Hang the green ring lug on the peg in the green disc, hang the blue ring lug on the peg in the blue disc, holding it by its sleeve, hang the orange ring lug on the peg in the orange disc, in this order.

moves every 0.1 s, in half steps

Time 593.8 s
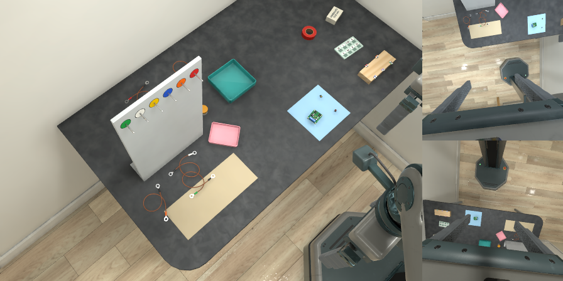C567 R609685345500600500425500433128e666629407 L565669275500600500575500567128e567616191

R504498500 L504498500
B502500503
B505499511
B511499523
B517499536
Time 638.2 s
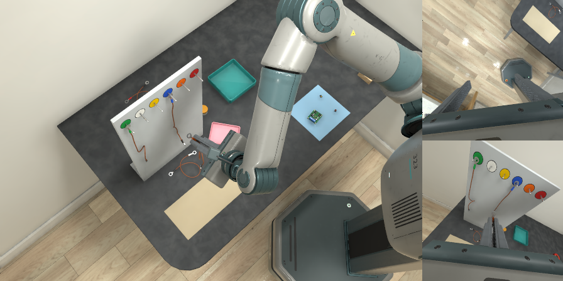C567 R493730347447560559559477577005e551639373 L560702211500600500506500600128e620649153

R537412581517526576500
R522424579519518570500
R509442571518512560500e505490465
R497462555513508541500
R493480538
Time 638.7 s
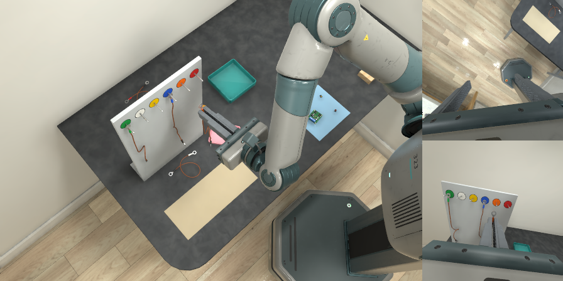C567 R497717361435527571574498568005e554634368 L560701211500600500506500600128e620649153

R495492523
hold
hold
hold
hold
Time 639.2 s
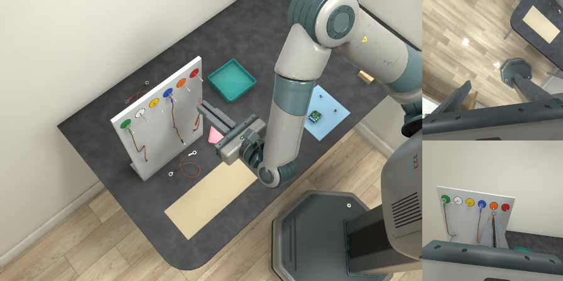C567 R496716364435524572574500567005e554634368 L560702211500600500506500600128e620649153

hold
hold
hold
hold
hold
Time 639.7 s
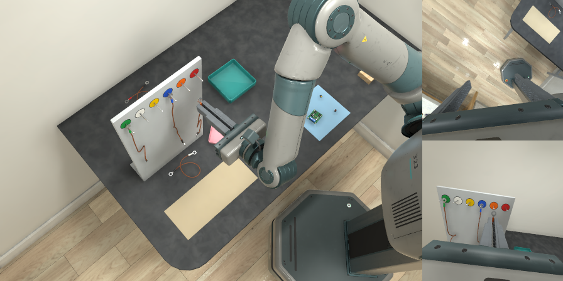C567 R496716364435524572574500567005e554634368 L560702211500600500506500600128e620649153

hold
hold
hold
hold
hold
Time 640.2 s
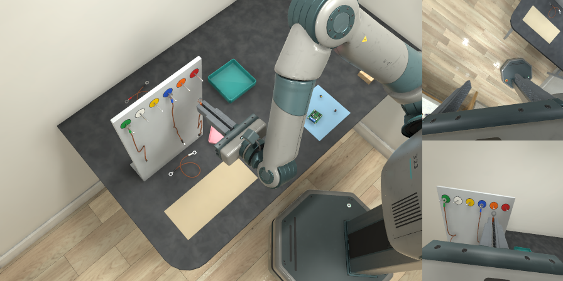C567 R496716364435524572574500567005e554634368 L560702211500600500506500600128e620649153

hold
hold
hold
hold
hold
hold
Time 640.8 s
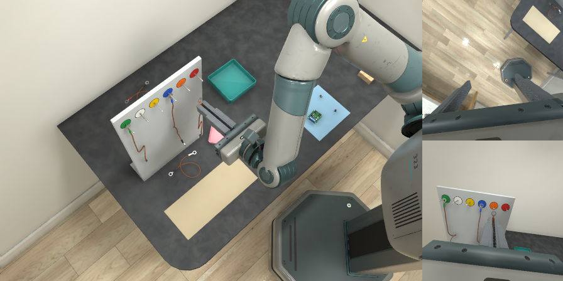C567 R496716364435524572574500567005e554634368 L560702211500600500506500600128e620649153

hold
R492500514
R480500525
R472502535
R474502536
R480502530
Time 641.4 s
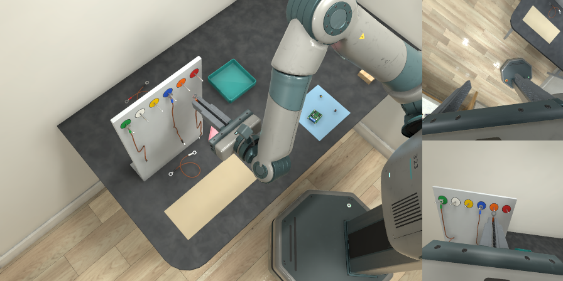C567 R493716367435524572574500567005e554635371 L560702211500600500506500600128e620649153

R484500523
R487500518
R489500514
R490500517
R489500519
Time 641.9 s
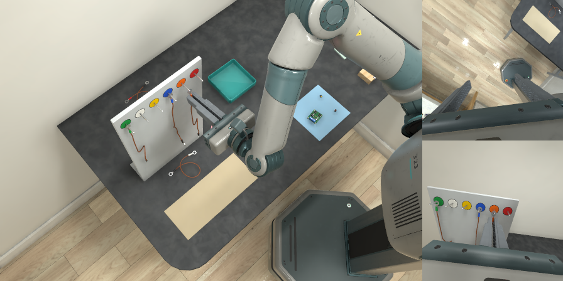C567 R489717371435524572574500567005e553636374 L560702211500600500506500600128e620649153

R487500522
R484502523e493514526
R486502519e490520532
R490504517e486524534
Re490520524
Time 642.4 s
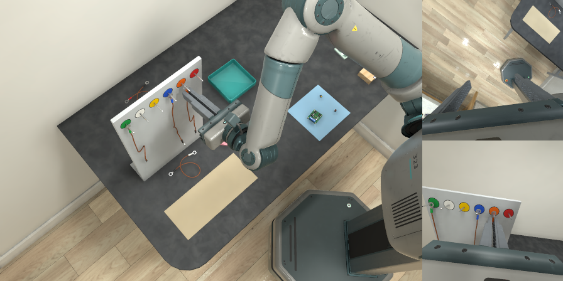C567 R486717374435524572574500567005e552638379 L560702211500600500506500600128e620649153

hold
hold
hold
hold
hold
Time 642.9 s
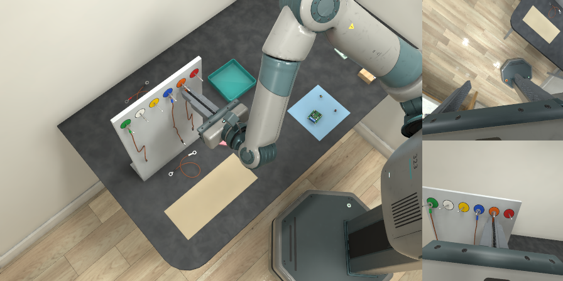C567 R486717375435524572574500567005e552639381 L560702211500600500506500600128e620649153

hold
hold
hold
hold
hold
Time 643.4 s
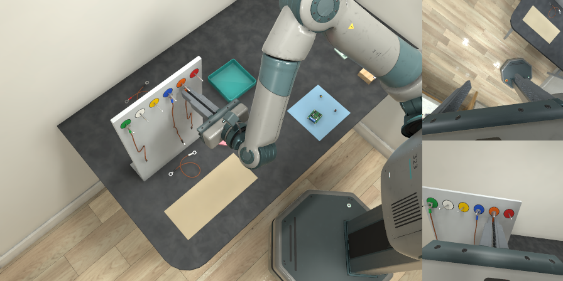C567 R486717375435524572574500567005e552640381 L560702211500600500506500600128e620649153

hold
hold
hold
hold
hold
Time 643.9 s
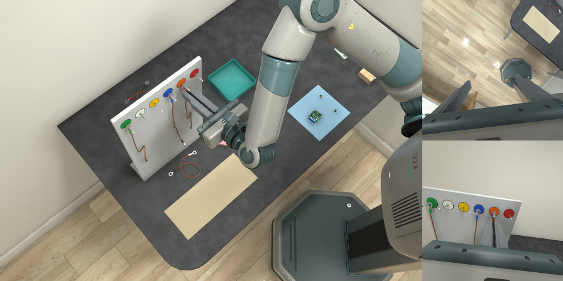C567 R486717375435524572574500567005e552640381 L560702211500600500506500600128e620649153

hold
hold
hold
hold
R503498502500500500522
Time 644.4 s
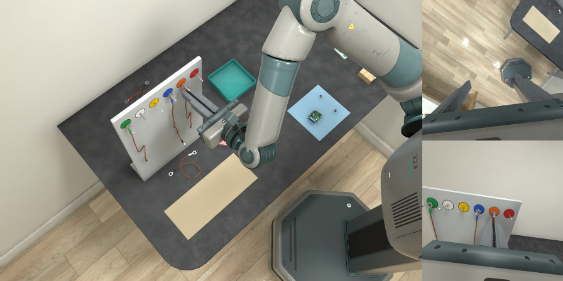C567 R486717375435524572574500567005e552639381 L560702211500600500506500600128e620649153

hold
hold
hold
R505498499
R511496493
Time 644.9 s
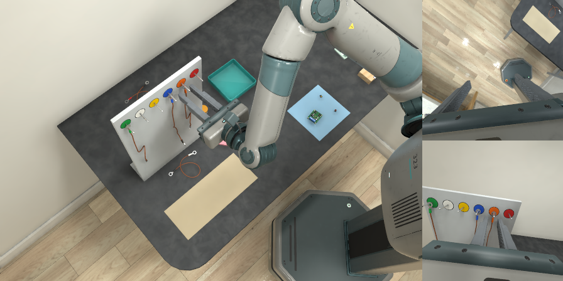C567 R486717375435524572574500567027e552639381 L560702211500600500506500600128e620649153

R524490480
R541484459
R558480439500500500540
R575484419500500500540
R582490414500500500540e500490423
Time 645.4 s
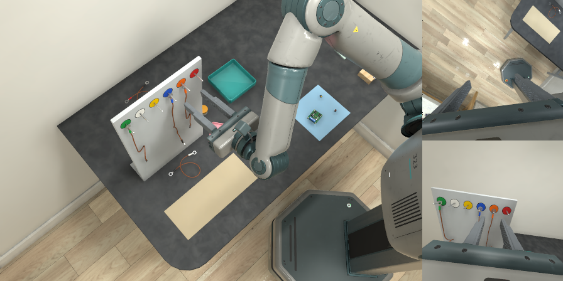C567 R493715367435524572574500567060e552637375 L560701211500600500506500600128e620649153

R574496424500500500517e498494426
R557498445e500496442
R535500470
hold
hold
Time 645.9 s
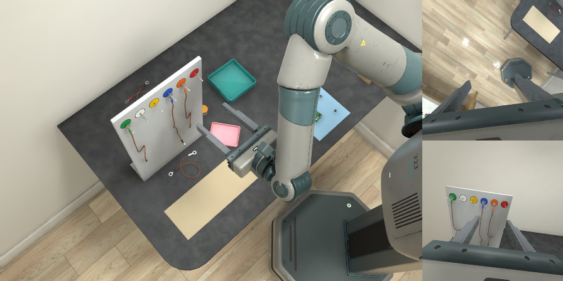C567 R503715356435524572574500567077e553636365 L560702211500600500507500600128e620649153

hold
hold
hold
hold
hold
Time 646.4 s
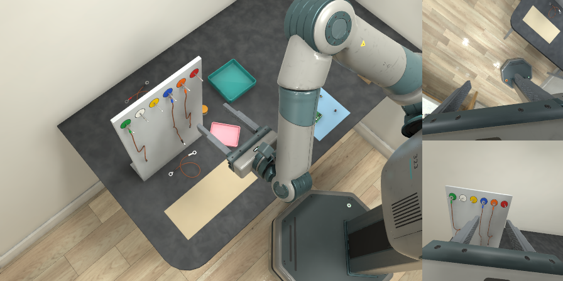C567 R504715355435524572574500567077e553636365 L560702211500600500506500600128e620649153

hold
hold
hold
hold
hold
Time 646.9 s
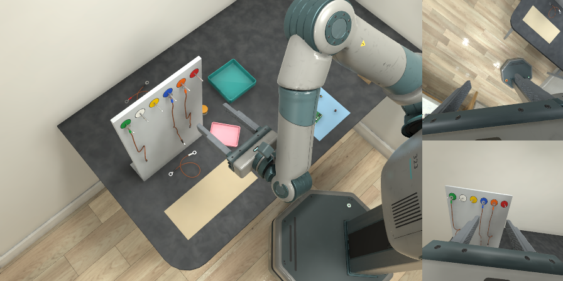C567 R504715356435524572574500567077e553636365 L560702211500600500506500600128e620649153

done
